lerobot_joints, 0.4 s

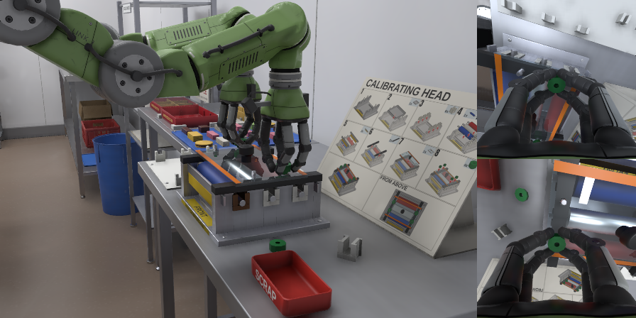R joints -9 -2 46 64 127 138 37, 517 -125 117, 0 0 -100, -17 99 0, 5, tips 18 -10 146, 18 10 146, -18 11 146, -18 -11 147. L joints -13 -5 59 49 134 129 -20, 520 95 117, 0 0 -100, 97 23 0, 0, tips 19 8 146, 18 -8 145, -18 -10 146, -18 8 145. Torso joints 847. Base. Camera 98 -925 381, 36 89 -27, 93 -38 0
{"right_j1.pos": -9.4, "right_j2.pos": -1.8, "right_j3.pos": 46.3, "right_j4.pos": 63.6, "right_j5.pos": 127.4, "right_j6.pos": 138.0, "right_j7.pos": 37.4, "right_grip.pos": 4, "right_thumb_x.pos": 18.1, "right_thumb_y.pos": -10.5, "right_thumb_z.pos": 146.3, "right_index_x.pos": 18.4, "right_index_y.pos": 10.2, "right_index_z.pos": 146.5, "right_middle_x.pos": -18.4, "right_middle_y.pos": 10.8, "right_middle_z.pos": 146.4, "right_ring_x.pos": -18.4, "right_ring_y.pos": -10.9, "right_ring_z.pos": 146.9, "left_j1.pos": -13.0, "left_j2.pos": -4.9, "left_j3.pos": 59.4, "left_j4.pos": 48.6, "left_j5.pos": 133.8, "left_j6.pos": 129.2, "left_j7.pos": -20.1, "left_grip.pos": 0, "left_thumb_x.pos": 18.6, "left_thumb_y.pos": 8.3, "left_thumb_z.pos": 145.6, "left_index_x.pos": 18.4, "left_index_y.pos": -7.6, "left_index_z.pos": 145.3, "left_middle_x.pos": -18.4, "left_middle_y.pos": -9.6, "left_middle_z.pos": 146.0, "left_ring_x.pos": -18.4, "left_ring_y.pos": 7.7, "left_ring_z.pos": 145.2, "t1.pos": 847.5, "forward.pos": 0.0, "left.pos": 0.0, "turn_left.pos": 0.0}

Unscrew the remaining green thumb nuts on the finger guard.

{"right_j1.pos": -9.3, "right_j2.pos": -4.8, "right_j3.pos": 53.9, "right_j4.pos": 56.7, "right_j5.pos": 130.4, "right_j6.pos": 134.0, "right_j7.pos": -12.8, "right_grip.pos": 3, "right_thumb_x.pos": 18.1, "right_thumb_y.pos": -11.5, "right_thumb_z.pos": 147.3, "right_index_x.pos": 18.4, "right_index_y.pos": 8.5, "right_index_z.pos": 145.9, "right_middle_x.pos": -18.4, "right_middle_y.pos": 9.9, "right_middle_z.pos": 145.9, "right_ring_x.pos": -18.4, "right_ring_y.pos": -8.9, "right_ring_z.pos": 146.9, "left_j1.pos": -13.0, "left_j2.pos": -2.1, "left_j3.pos": 51.3, "left_j4.pos": 56.7, "left_j5.pos": 130.6, "left_j6.pos": 133.8, "left_j7.pos": 29.2, "left_grip.pos": 1, "left_thumb_x.pos": 18.6, "left_thumb_y.pos": 9.3, "left_thumb_z.pos": 146.6, "left_index_x.pos": 18.4, "left_index_y.pos": -8.5, "left_index_z.pos": 146.3, "left_middle_x.pos": -18.4, "left_middle_y.pos": -8.5, "left_middle_z.pos": 146.0, "left_ring_x.pos": -18.4, "left_ring_y.pos": 9.7, "left_ring_z.pos": 146.2, "t1.pos": 847.5, "forward.pos": 0.0, "left.pos": 0.1, "turn_left.pos": 0.0}
